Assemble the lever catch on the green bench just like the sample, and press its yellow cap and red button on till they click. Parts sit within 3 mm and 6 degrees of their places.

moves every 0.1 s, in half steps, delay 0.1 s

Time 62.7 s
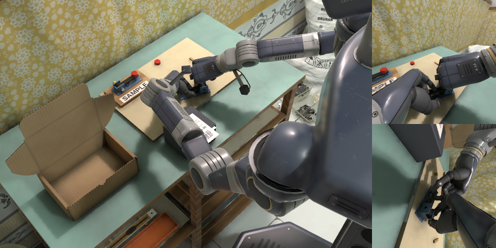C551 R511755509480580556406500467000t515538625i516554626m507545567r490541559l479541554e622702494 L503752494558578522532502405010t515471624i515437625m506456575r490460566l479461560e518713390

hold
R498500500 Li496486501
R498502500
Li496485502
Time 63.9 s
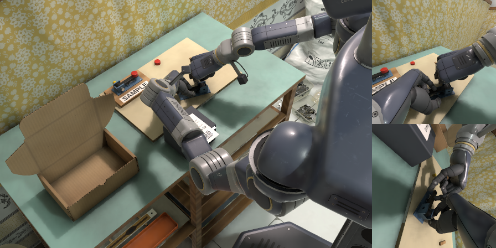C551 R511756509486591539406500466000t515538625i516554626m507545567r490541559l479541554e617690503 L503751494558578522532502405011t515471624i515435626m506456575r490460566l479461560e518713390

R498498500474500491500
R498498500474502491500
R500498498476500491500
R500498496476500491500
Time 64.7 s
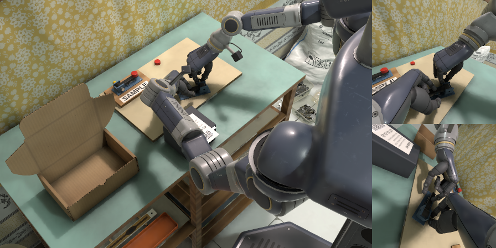C551 R511755508498600505406500466000t515538625i516554626m507545567r490542559l479541554e610684507 L503751494558578522533502405011t515471624i515435625m506456575r490460566l479461560e518713390

R500500496480500491500
R500500496482500493500
R500500498488500496500 Li496487501
hold
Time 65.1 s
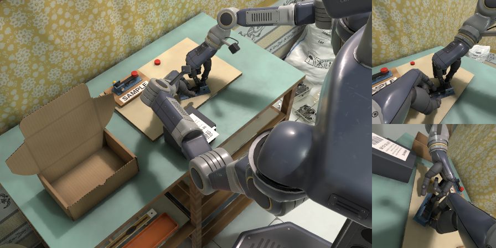C551 R511755507503600491406500466000t515537625i516554626m507545567r490542559l479541554e606686507 L503751494558578522532502405011t515471624i515435625m506456575r490460566l479461560e518713390

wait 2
Rt501504499i501496499
Rt499500500i500499500
Rt500498500i500501500
Rt500497500i499503500
Rt500496500i499505500 Li496488501
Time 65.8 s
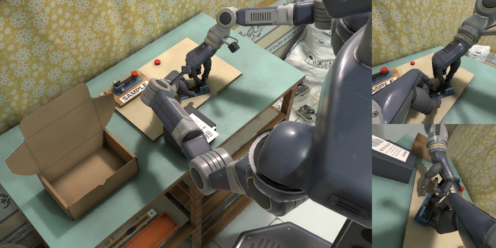C551 R511755507504599490406500466000t514536625i516554626m507545567r490542559l479541554e606686507 L503752494558578522532502405011t515471624i515435625m506456575r490460566l479461560e518713390

Rt500493500i498512500m500500502r500499502l500499501
Rt500494499i498517499m500499505r500498503 Li496489502
Rt501498499i499510499r500498503l500499502
Ri500502499m500500502r500499503 L502520494
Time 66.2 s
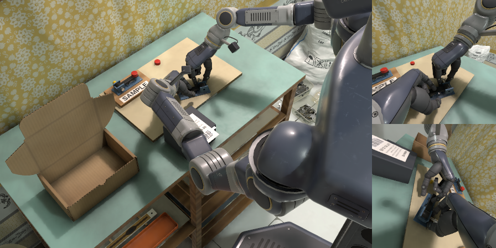C551 R511755507504599490406500466009t514529625i515562626m507544569r490541561l479540554e606686507 L503752494558578522532502405011t515471624i515435625m506456575r490460566l479461560e518713390

Ri500496500m499500502l500500502
Rm499500502r500500502
Ri500498500r500500502l500500502
R496500508m500500502
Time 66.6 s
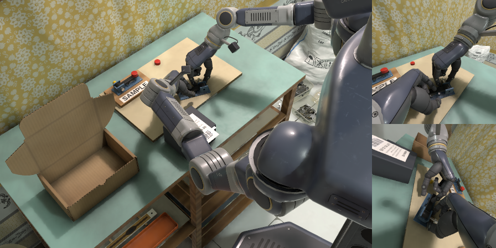C551 R511755507504599490406500466009t515530624i515564626m506544572r491540564l478540557e606686507 L503751494558578522532502405011t515471624i515435626m506457574r490460566l479461560e518713390

R491498522l500500502 Li496488501
R489498532r500501501
R489498536
R499498528l501499501
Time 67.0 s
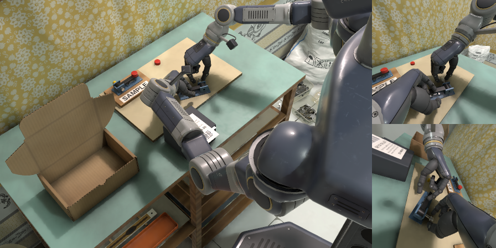C551 R510755511504599490406500466009t515530624i515563626m506543574r491540565l478540559e603686507 L503751494558578522532502405011t515471624i515435626m506457574r490460566l479461560e518713390

R520500515e512494502
R526500503
R516498490 Li496488500
R508500484
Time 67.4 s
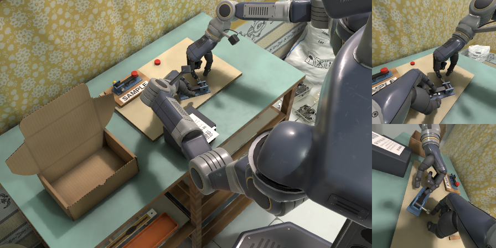C551 R513755515504599490406500466009t515530624i515563626m506543574r491540566l479539560e604686507 L503751494558578522532502405011t515471624i515435626m506457574r490460566l479461560e518713390

R505500482
R505500482
R505500482 Li496489502
R506500484
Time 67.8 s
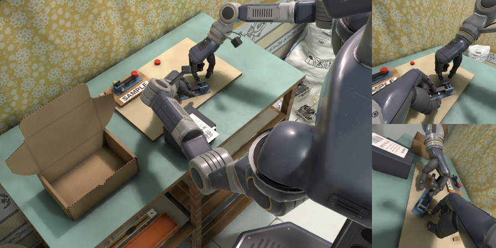C551 R514755512504599490406500466009t515530624i515563626m506543574r491540566l479539560e607686507 L503752494558578522532502405011t515471624i515435624m506456575r490460566l479461560e518713390

R504500484 Li496490502
R502500488
hold
hold
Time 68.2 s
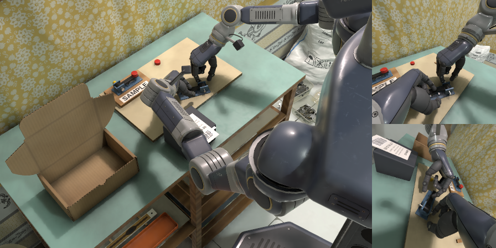C551 R515755509504599490406500466008t515530624i515563626m506543574r491540566l479539560e609686506 L503752494558578522532502405011t515471624i515435625m506457574r490460566l479461560e518713390

hold
R498498500t500498500i500503499 L502516492i496489502
R496496506 L502508492
R494482514 L502490486496500502500
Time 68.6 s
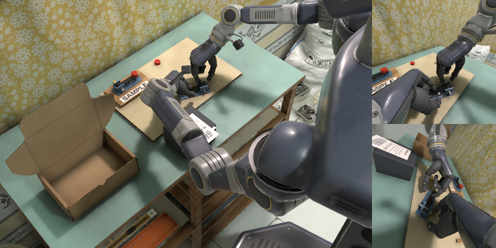C551 R515755510504599490406500466010t515529624i515564625m506544574r491540566l479539560e609686506 L503751494558578521532502405011t515471624i515434626m506457574r490460566l479461560e518713390

R492468516500502500500 L499468476496500506500i497492501
R482456501494506498500e482474511 L497440460496500510500i499500500
R468452483484510496500i500500501e466474513 L496424442496500514500i501508498
R447468466474516493500e446488506 L494426426494500516500i502509498
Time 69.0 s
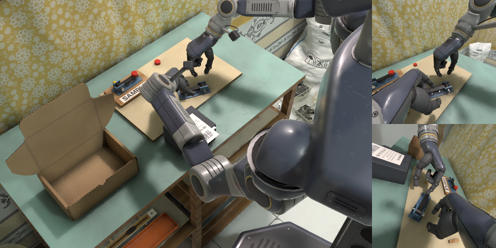C551 R511747511505599486405500469012t515528624i515566625m506544574r491540566l479539560e607683508 L503743487554582519533501405015t515471624i514426627m506456575r490460566l479461560e518716386

R429488452464524491500 L490436416491502518500
R419506446460528491500 L489448408491502520500
R418518444458528493500 L489458402491502524500i500502500
R423524446458528497500 L489464396491502524500
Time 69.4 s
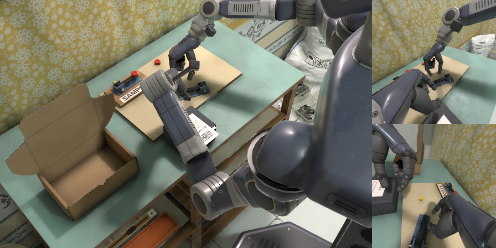C551 R496746500506591459401501486012t515528624i515566626m506544574r491540566l479539560e593683508 L500730468541590515533501405011t515471624i515434625m506457574r490460566l479461560e519721377

R433528452464526499500e443536468 L489470394491502524500
R453524463474518501500e457526475 L491478394491502524500
R471518475484512502500 L491484394489502526500
L489496394489500526500
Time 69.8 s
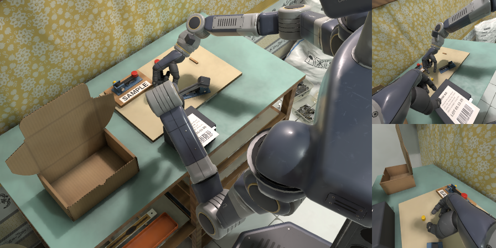C551 R482751490499578437400501502012t515528624i515566626m506544574r491540566l479539560e581691501 L497724445523597509532501405011t515471624i515435626m506457574r490460566l479461560e522726368

R498502496 L489508398489500524500
L491524406491502522500
L492536418491502520500
R502498498500500500500 L494532438494500514500
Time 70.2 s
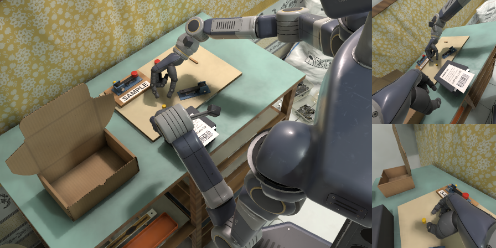C551 R481751489498577436400501504012t515528624i515566626m506544574r491540566l479539560e579692500 L494728424505600503532501405011t515471624i515435626m506457574r490460566l479461560e531730357

L495522462496500508500
L499512482
hold
hold
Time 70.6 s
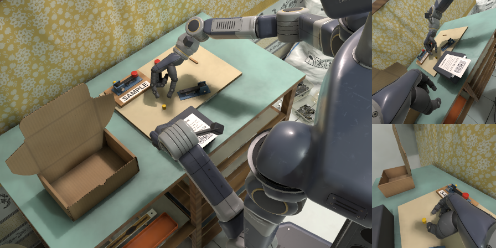C551 R481751489498577436400501504012t515528624i515566626m506544574r491540566l479539560e579692500 L493732417500600500532500405011t515471624i515435626m506457574r490460566l479461560e539732351

hold
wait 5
R502496498
hold
hold
